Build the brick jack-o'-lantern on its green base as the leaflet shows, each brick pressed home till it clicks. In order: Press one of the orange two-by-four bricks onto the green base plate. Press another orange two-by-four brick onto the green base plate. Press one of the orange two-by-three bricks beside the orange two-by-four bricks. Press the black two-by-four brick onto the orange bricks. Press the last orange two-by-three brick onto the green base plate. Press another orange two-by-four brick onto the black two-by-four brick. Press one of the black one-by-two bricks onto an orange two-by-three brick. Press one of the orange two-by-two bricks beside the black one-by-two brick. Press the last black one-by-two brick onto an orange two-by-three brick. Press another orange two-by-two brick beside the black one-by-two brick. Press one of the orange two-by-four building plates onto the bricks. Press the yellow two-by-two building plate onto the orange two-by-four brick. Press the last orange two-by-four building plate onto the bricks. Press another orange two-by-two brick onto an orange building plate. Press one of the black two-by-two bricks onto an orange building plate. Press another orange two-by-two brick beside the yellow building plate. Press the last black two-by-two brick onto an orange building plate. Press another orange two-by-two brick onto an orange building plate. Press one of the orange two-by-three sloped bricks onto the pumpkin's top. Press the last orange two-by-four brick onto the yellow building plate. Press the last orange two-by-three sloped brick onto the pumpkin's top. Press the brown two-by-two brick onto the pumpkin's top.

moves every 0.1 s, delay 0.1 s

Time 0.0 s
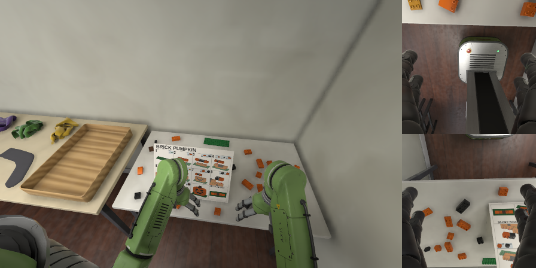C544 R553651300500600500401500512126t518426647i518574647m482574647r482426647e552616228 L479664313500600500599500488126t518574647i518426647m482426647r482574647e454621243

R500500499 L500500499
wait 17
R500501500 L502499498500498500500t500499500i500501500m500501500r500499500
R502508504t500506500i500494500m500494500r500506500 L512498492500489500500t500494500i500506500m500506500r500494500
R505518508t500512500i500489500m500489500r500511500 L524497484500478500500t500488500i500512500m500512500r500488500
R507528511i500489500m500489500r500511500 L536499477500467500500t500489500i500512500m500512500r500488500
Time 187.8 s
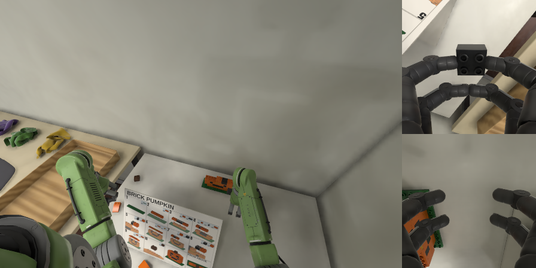C544 R543699329500600501471501404055t518465636i518536635m482535635r482465635e551643253 L399665324500600500403500476026t519523631i518481631m482494627r482506627e441631263

L526471536500491499500t499493496i500512494m500499500r500501500
L534497543500488499500t500493497i500511495
L540513547500486499500t500493497m500499500r500501500
L543517546501485500500
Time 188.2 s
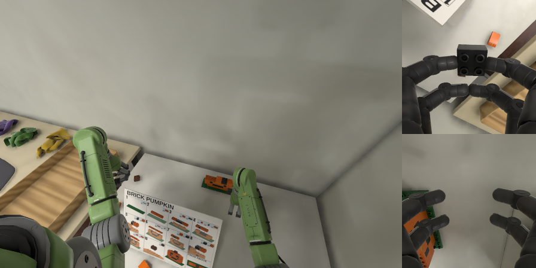C544 R543699329500600501471501404055t518465636i518536635m482535635r482465635e551643253 L411656341500600499407500462026t518523631i518481631m482493627r482508627e440621274

L547518542501485500500t500492497i500512495m500501500r500499500
L550518537501485500500
L552518532502484500500
L555519528502484500500t500492496
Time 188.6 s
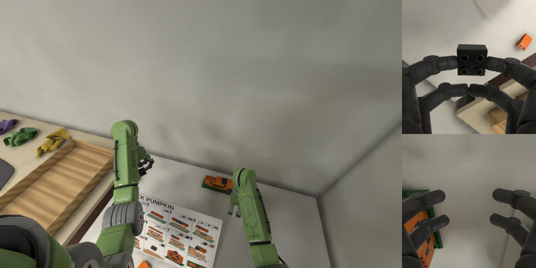C544 R543699329500600500471501404055t518465636i518536635m482535635r482465635e551643252 L430664358500600498418499442026t519524631i518481632m482493627r482507627e445627287

L557519524502485500500
L558520520501485500500
L560521516501485499500
L561521512502486499500
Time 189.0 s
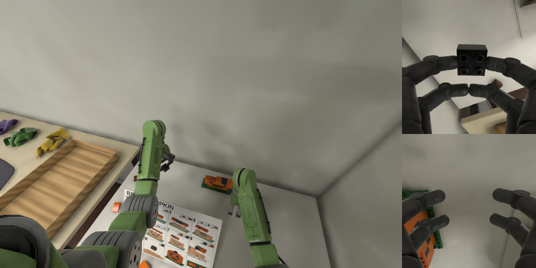C544 R543699329500600500471501404055t518465636i518536635m482535635r482465635e551643252 L454673369499600498433498425026t518523631i518481632m482493627r482507627e453630295

L562521508502486499500t500493497i500511495
L562521503502486499500
L562521500502486499500
L562521497501487499500r500501500
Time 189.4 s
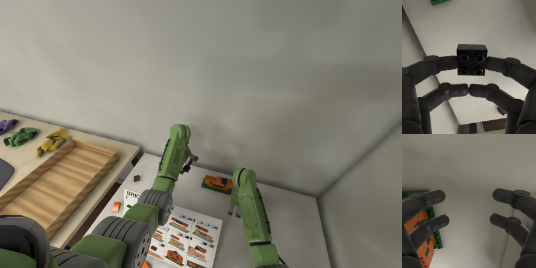C544 R543699329500600500471500404055t518465636i518536635m482535635r482465635e550643252 L480682373500600499450499413026t518523631i518481632m482493627r482507627e464629298

L562521494501488499500
L559521492502488499500
L551518492502490499500
L539515492501492499500
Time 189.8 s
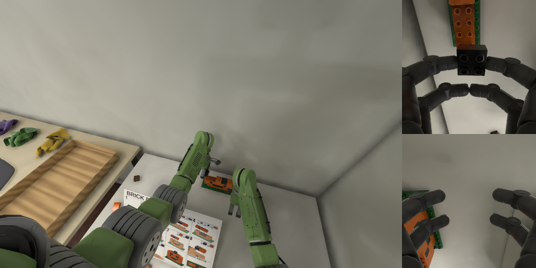C544 R543699329500600500471500404055t518465636i518536635m482535635r482465635e550643252 L505691371499600499466499406026t518523631i518481632m482493627r482508627e476625299

L522510495t500492497i500512495r500499500
L507507497
hold
hold
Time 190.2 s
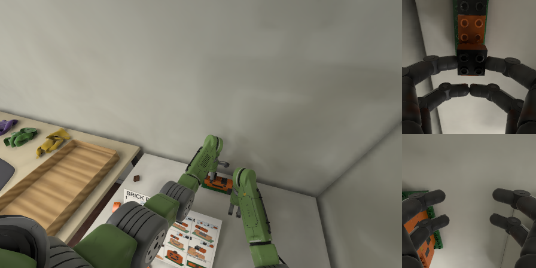C544 R543699329500600500471500404055t518465636i518536635m482535635r482465635e550643252 L514695370500600500471499404026t519523631i518481632m482493627r482508627e481622300

hold
hold
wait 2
L498499499
hold
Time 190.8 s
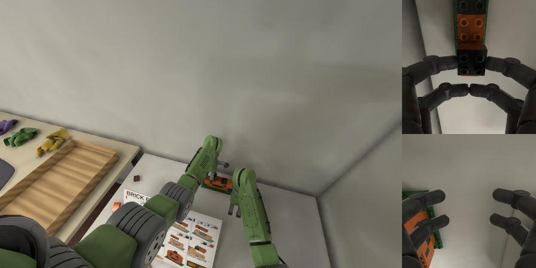C544 R543699329500600500471500404055t518465636i518536635m482535635r482465635e550643252 L513695370500600500471500404026t519523631i518481632m482493627r482508627e481623300

hold
hold
L498499500500499500500
L497501500
L498506500
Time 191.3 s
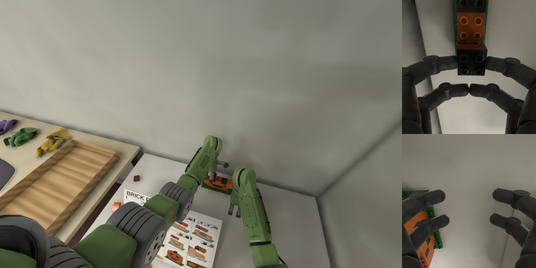C544 R543699329500600500471500404055t518465636i518536635m482535635r482465635e550643252 L513695370500600500472500404026t519523631i518481632m482493627r482508627e481623300

L500511499
L502511498
L502508498t500493497i501511495m500499500
L501505498
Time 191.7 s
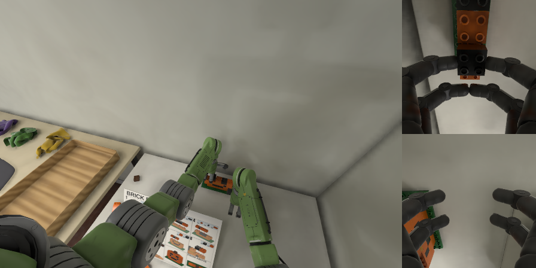C544 R543699329500600500471500404055t518465636i518536635m482535635r482465635e550643252 L513699370500600500472500404026t519523631i518481632m482493627r482508627e481622301

L500505498
L499508498
L498510498
L498509497t500492497i501512495m500502499r500498499
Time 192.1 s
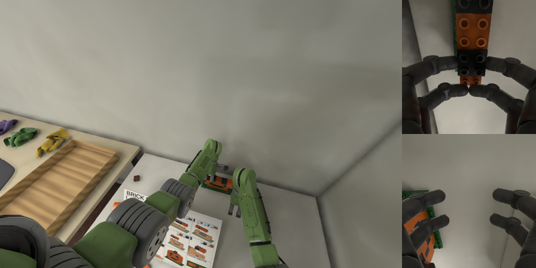C544 R543699329500600500471500404055t518465636i518536635m482535635r482465635e550643252 L514702370500600500472500404026t519524631i518482631m482492627r482508627e482621302

Lt500490496i501514494m500504498r500496498
L498506497t500489496i501515493m500505497r500495497
L498506497500500501500i501516493
L498505497i501515494
R502499498500501500500 Lt500492498i501512496m500503499r500497499
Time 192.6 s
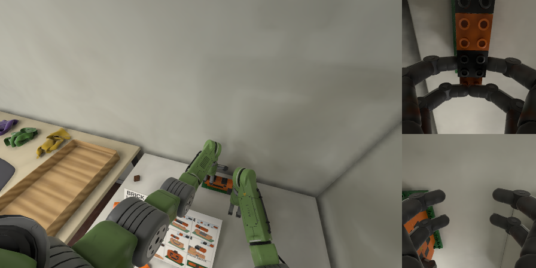C544 R543699329500600500471501404055t518465636i518536635m482535635r482465635e550643253 L514703371501600500472501404026t519523630i518482630m482493627r482506627e482620303

R513497492500507500500 L499503498500500500500t500497500i500504499m500501500r500499500
R526496483500515500500 L499500499t500501500i500500501m500499500r500501500
R540497475500522500500 Lt500501500i500499500
R550498469499527500500 L499500499t500502500i500498500m500498500r500502500
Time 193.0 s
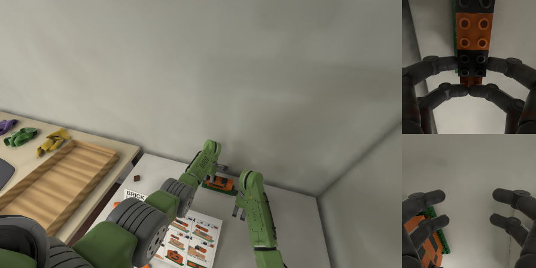C544 R551698324500600501457501410055t518465636i518536635m482535635r482465635e552643249 L514703371502600500472501404028t519525630i518481631m482493627r482507627e482621302

R553499466499529500500 Lt500502500i500498500m500497500r500503500
R553501465500530500500 L499496498t500505500i500494500m500492501r500508501
R553503465499530499500 L499487498t500509500i500489500m500482502r500519502
R554505465499530499500 L499477499t500510506i500485506m500477507r500523507
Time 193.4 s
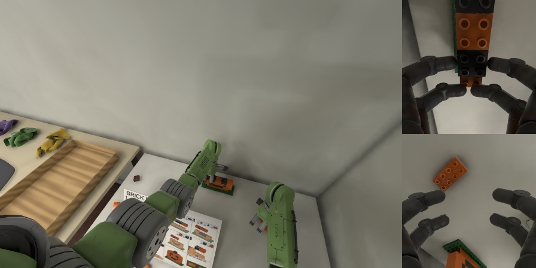C544 R573698310499600501423500436055t518465636i518536635m482535635r482465635e553645237 L513702370501600500472500404036t519529630i518477631m482488627r482512627e481621302

R553507466499529499500 L499471499t500506506i500489505m500480507r500520507
R553508466499529499500 L499469499
R553509466499529499500 L499479499t500499500
R553510466499530499500 Lr500502501
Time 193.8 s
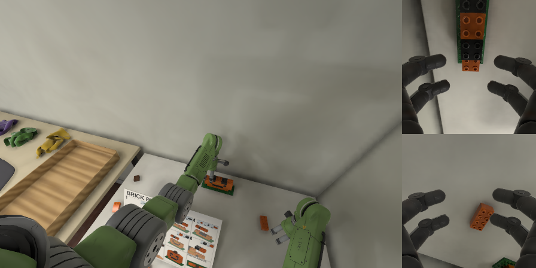C544 R596701297499600500403499474055t518465636i518536635m482535635r482465635e553645233 L513691370501600501472501404056t519537636i518465635m482466635r482534635e480624300

R553512467499529499500 Lt500498499
R551514468499528499500
R544513472499524498500 Lt500500501r500501500
R533511478499519498500
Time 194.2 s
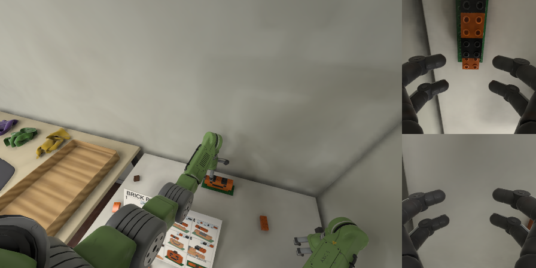C544 R618706283498600501401498516055t518465636i518536635m482535635r482465635e557646236 L513690370501600500472501404054t519535635i518465636m482465635r482535635e480623300

R518507488 Lt500501500
R506502496500503499500
hold
hold
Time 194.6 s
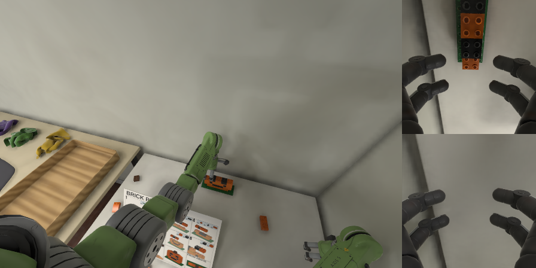C544 R625709279499600500404499528055t518465636i518536635m482535635r482465635e560646237 L513690370501600500472501404055t519536635i518465636m482465635r482536635e480623300

hold
hold
hold
R498499500
hold
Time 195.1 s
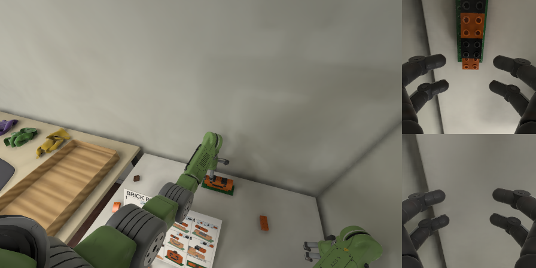C544 R625709279500600500404499528055t518465636i518536635m482535635r482465635e560646237 L513690370501600500472501404055t519536635i518465636m482465635r482536635e480623300

L499499499
hold
hold
B500504501
B500513506
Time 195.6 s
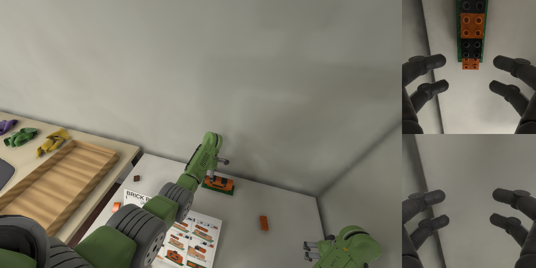C544 R625709279500600500404500528055t518465636i518536635m482535635r482465635e560646237 L513690370501600500472501404055t519536635i518465636m482465635r482536635e480623300

B500526511
B500539517
B500549522
B499557526
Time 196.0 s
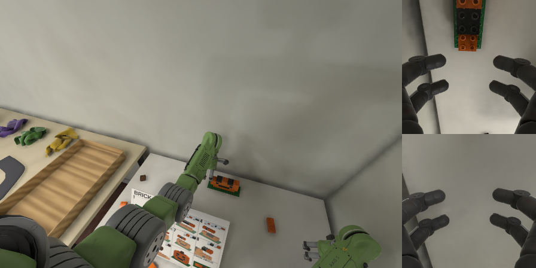C544 R622710280499600500404499528055t518465636i518536635m482535635r482465635e556646237 L511690371500600500472500404055t519536635i518465636m482465635r482536635e476623300

B499561527
B499563527
B500561526
B500555524
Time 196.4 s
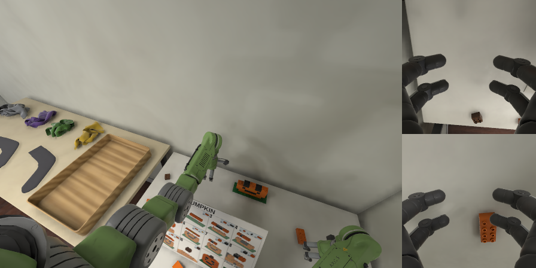C544 R625709279500600500404500528055t518465636i518536635m482535635r482465635e561646237 L513690370501600500472501404055t519536635i518465636m482465635r482536635e481623299

B499546521
B499535516
B500521510
B500509504
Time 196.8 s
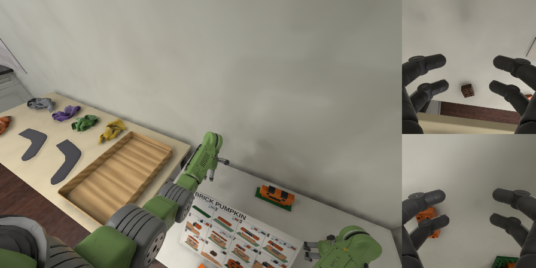C544 R626708279500600500404500528055t518465636i518536635m482535635r482465635e562646236 L514690370502600500472501404055t519536635i518465636m482465635r482536635e482623299

hold
hold
hold
hold
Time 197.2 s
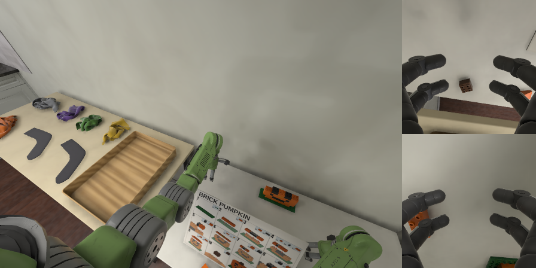C544 R625709279499600500404499528055t518465636i518536635m482535635r482465635e560646237 L513690370501600500472501404055t519536635i518465636m482465635r482536635e480623300

hold
R507495488 L492499496500511500500
R520493474 L491499493500523500500
R530493462 L488501490500533500500
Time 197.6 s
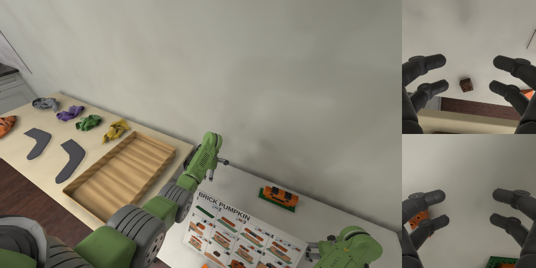C544 R626708278500600500404500528055t518465636i518536635m482535635r482465635e561646237 L513690370501600500466501406055t519536635i518465636m482465635r482536635e480624299

R536494455 L485502488500539500500
R539496452499500499500 L482503487500543500500
R539498451 L481503488500544500500
R538500451 L481505488500544500500
